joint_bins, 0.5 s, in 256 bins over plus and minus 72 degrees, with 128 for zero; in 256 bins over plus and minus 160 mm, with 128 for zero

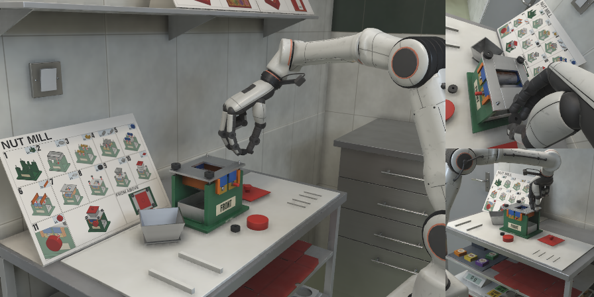R joints 13 18 80 12 87 -107, 658 5 188, 2 0 -100, 50 87 1, 16, tips 21 46 177, 33 83 178, 9 83 178, -14 60 80, -31 60 72. Torso joints 408. Base. Camera -190 907 530, 69 -67 -27, -69 -72 2

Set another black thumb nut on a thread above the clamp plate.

123 122 136 128 128 125 2 128 128 128 128 128 128 128 128 128 128 128 128 128 128 128 128 128 128 128
